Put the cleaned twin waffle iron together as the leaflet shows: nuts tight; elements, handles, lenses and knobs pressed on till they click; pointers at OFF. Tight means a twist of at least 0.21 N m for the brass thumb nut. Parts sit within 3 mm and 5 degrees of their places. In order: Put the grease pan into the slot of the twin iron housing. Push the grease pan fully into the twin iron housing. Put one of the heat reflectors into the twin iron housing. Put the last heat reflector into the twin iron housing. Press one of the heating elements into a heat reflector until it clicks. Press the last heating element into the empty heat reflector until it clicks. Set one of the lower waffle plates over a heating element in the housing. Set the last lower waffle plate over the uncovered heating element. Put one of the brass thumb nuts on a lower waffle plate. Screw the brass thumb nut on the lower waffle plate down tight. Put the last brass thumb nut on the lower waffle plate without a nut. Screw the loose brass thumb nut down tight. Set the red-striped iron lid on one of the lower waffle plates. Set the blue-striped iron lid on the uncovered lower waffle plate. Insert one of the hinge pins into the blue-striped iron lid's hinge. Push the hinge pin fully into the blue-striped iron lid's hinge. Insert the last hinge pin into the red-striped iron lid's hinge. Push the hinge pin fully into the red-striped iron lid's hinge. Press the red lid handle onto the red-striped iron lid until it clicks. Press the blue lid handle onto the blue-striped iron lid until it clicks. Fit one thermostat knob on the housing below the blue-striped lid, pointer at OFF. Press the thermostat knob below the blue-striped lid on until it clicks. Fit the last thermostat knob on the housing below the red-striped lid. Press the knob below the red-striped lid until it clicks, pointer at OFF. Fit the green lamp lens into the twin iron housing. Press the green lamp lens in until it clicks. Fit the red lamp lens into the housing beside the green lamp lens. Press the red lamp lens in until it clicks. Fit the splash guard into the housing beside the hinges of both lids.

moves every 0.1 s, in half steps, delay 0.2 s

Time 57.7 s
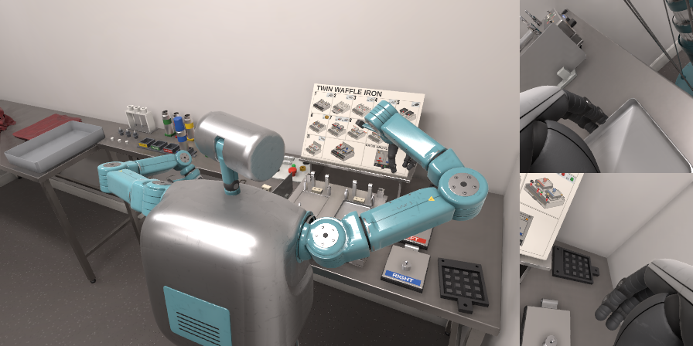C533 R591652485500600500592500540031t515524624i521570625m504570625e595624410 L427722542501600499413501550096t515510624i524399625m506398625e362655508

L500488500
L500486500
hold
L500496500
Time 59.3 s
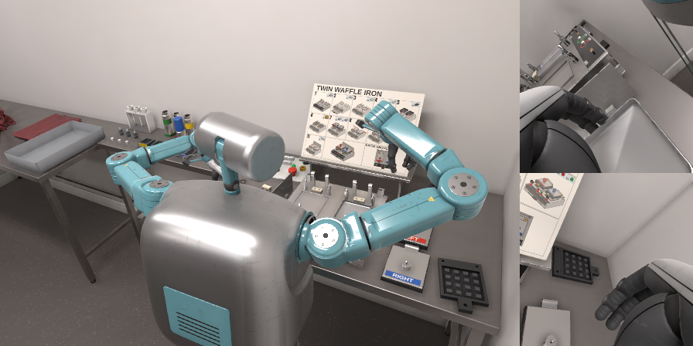C533 R591652485500600500592500540031t515524624i521570625m504570625e595624410 L454695535500600499413501549096t515510624i524399625m506399625e372651517

L601460473e572488540
L601464473e579488537
L603468472e584486533
L603472472501500497500t501484503
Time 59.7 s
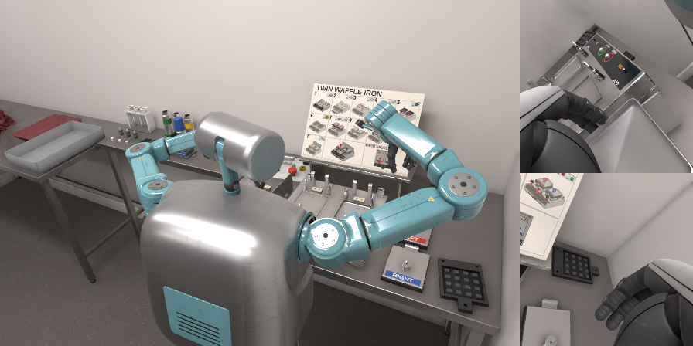C533 R591652485500600500592500540031t515524624i521570625m504570625e595624410 L476687529500600499413501549096t515510624i524399625m506399625e388648526

L605478471
L605484471
L605494471e598488508
L605502471e600488501
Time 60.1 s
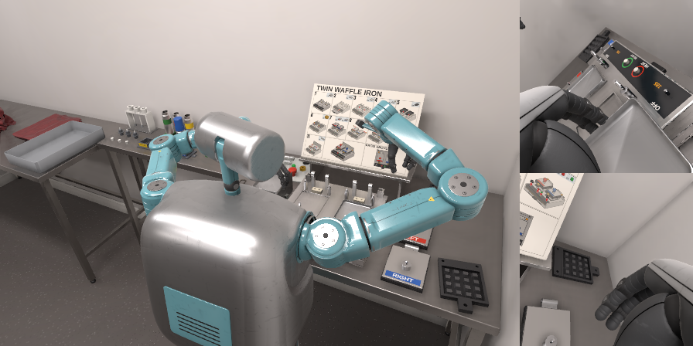C533 R591652485500600500592500540031t515524624i521570625m504570625e595624410 L498682523501600500413501549096t515510624i524399625m506399625e409646531

L601520473
L594540476
L569556483502498499500
L541562490
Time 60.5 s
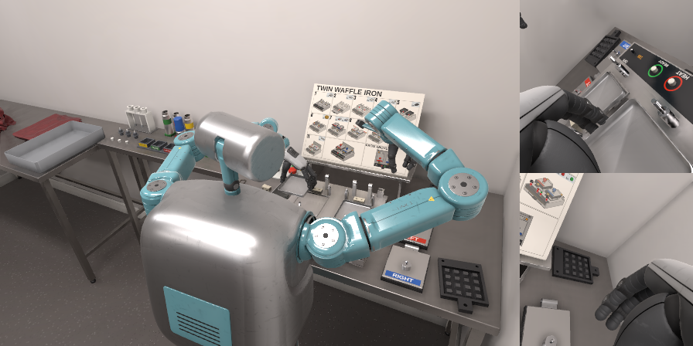C533 R592652485500600500592500540031t515524624i521570625m504570625e595624410 L520686517501600500413501549096t515510624i524399625m506399625e430646530

L517552495
L506534498
L500516500
hold
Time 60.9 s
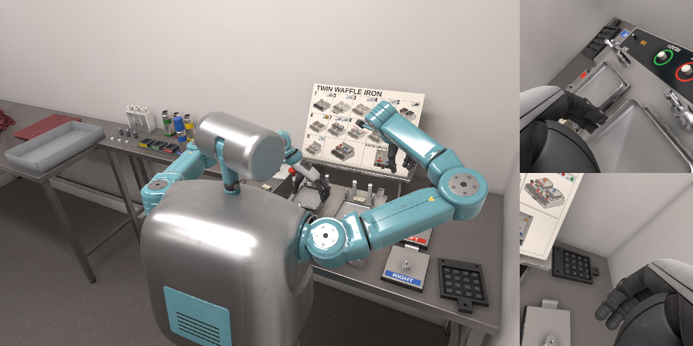C533 R591652485500600500592500540031t515524624i521570625m504570625e595624410 L526696515501600500412501548096t515510624i524399625m506399625e435652529

hold
hold
hold
L499502503498502501500
L499506503
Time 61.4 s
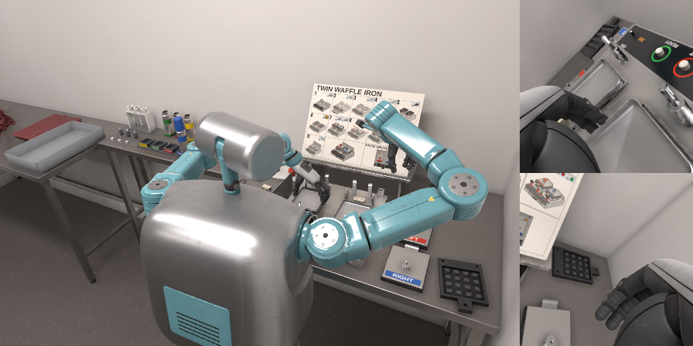C533 R592652485500600500592500540031t515524624i521570625m504570625e595624410 L526697515501600500412501548096t515510624i524399625m506399625e435652529

L500508500
L500510500
L500510500
L500510500
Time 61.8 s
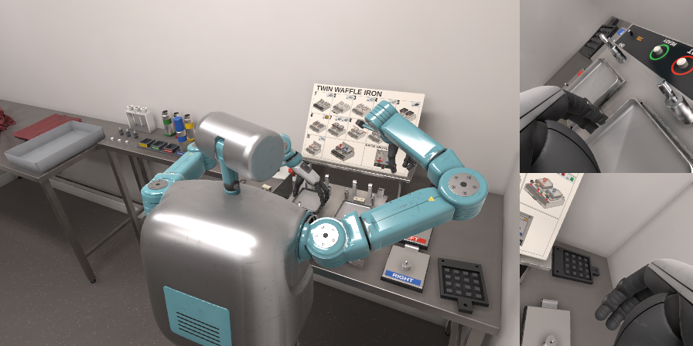C533 R592652485500600500592500540031t515524624i521570625m504570625e595624410 L526699515501600500413501549096t515510624i524399625m506399625e435653529

L500510500e498500501
L500508500e498498501
hold
hold
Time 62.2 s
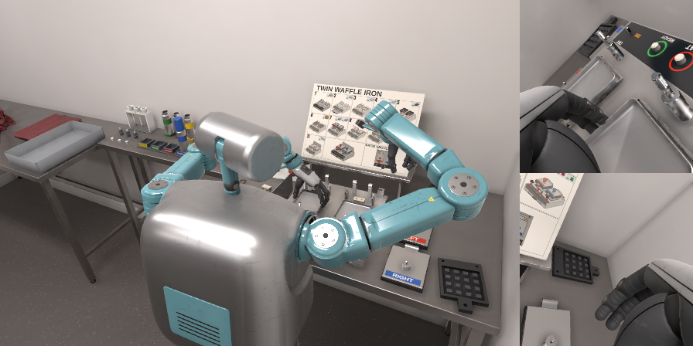C533 R591652485500600500592500540031t515524624i521570625m504570625e595624410 L526700515502600500413502549096t515510624i524399625m506399625e434654529

hold
L500502500t500492502i500505501m500503500
L500500500t500499500i500500501m500500501
Lt500501500i500499500m500499500
L500496500t500501500i500499500m500498500
L500480500t500502500i500499500m500498500
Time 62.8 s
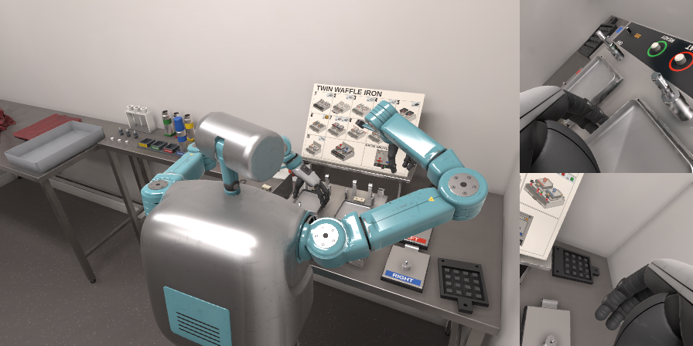C533 R592652485500600500592500540031t515524624i521570625m504570625e595624410 L526700515501600499413501549096t515512623i524397625m506398626e435654529

L497460503t500502499i500497499m500497500
L489442515500490500500i500496499m500497500
L476434531500476500500t500492502i500504501m500502500
L455446559500454500500t500486502i500509500m500509500e436456512
